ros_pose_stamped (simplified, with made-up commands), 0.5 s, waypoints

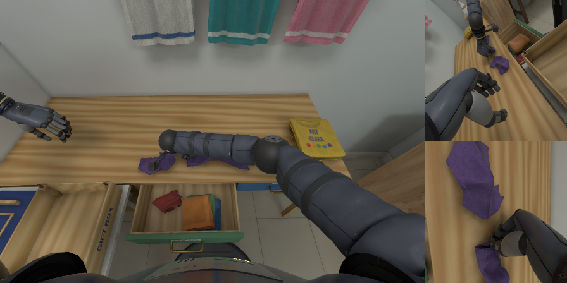R 513 118 803, 1 -47 -88, 71 62 -33, 0, tips 14 44 124, 21 51 126, 3 50 126, -13 47 122, -28 49 109. L 478 535 988, 0 -1 -100, -1 100 -1, 40, tips 15 -19 124, 21 -74 125, 4 -74 125, -12 -75 122, -27 -77 109. Base. Head 0 54. Camera 123 1 1464, 58 0 -81, 0 -100 0
right_pose: {position: {x: 0.5125, y: 0.1176, z: 0.8027}, orientation: {x: 0.374, y: 0.894, z: -0.224, w: 0.098}}
right_gripper: {position: 0.0000}
right_thumb: {thumb_x: 0.0139, thumb_y: 0.0438, thumb_z: 0.1239}
right_index: {index_x: 0.0208, index_y: 0.0513, index_z: 0.1259}
right_middle: {middle_x: 0.0034, middle_y: 0.0502, middle_z: 0.1257}
right_ring: {ring_x: -0.0128, ring_y: 0.0468, ring_z: 0.1218}
right_little: {little_x: -0.0276, little_y: 0.0491, little_z: 0.1095}
left_pose: {position: {x: 0.4775, y: 0.5351, z: 0.9883}, orientation: {x: 0.007, y: -1.000, z: 0.003, w: 0.000}}
left_gripper: {position: 0.0398}
left_thumb: {thumb_x: 0.0151, thumb_y: -0.0193, thumb_z: 0.1242}
left_index: {index_x: 0.0212, index_y: -0.0739, index_z: 0.1252}
left_middle: {middle_x: 0.0041, middle_y: -0.0742, middle_z: 0.1251}
left_ring: {ring_x: -0.0123, ring_y: -0.0748, ring_z: 0.1219}
left_little: {little_x: -0.0274, little_y: -0.0770, little_z: 0.1094}
base: {forward: 0.0000, left: 0.0000, turn_left: 0.000}
head: {pan: 0.001, tilt: 0.949}

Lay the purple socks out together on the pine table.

right_pose: {position: {x: 0.5128, y: 0.1199, z: 0.8037}, orientation: {x: 0.375, y: 0.894, z: -0.224, w: 0.098}}
right_gripper: {position: 0.0198}
right_thumb: {thumb_x: 0.0152, thumb_y: 0.0278, thumb_z: 0.1244}
right_index: {index_x: 0.0212, index_y: 0.0658, index_z: 0.1261}
right_middle: {middle_x: 0.0040, middle_y: 0.0648, middle_z: 0.1253}
right_ring: {ring_x: -0.0128, ring_y: 0.0656, ring_z: 0.1217}
right_little: {little_x: -0.0287, little_y: 0.0663, little_z: 0.1101}
left_gripper: {position: 0.0399}
left_thumb: {thumb_x: 0.0153, thumb_y: -0.0197, thumb_z: 0.1243}
left_index: {index_x: 0.0212, index_y: -0.0742, index_z: 0.1249}
left_middle: {middle_x: 0.0041, middle_y: -0.0741, middle_z: 0.1252}
left_ring: {ring_x: -0.0124, ring_y: -0.0746, ring_z: 0.1219}
left_little: {little_x: -0.0273, little_y: -0.0765, little_z: 0.1094}
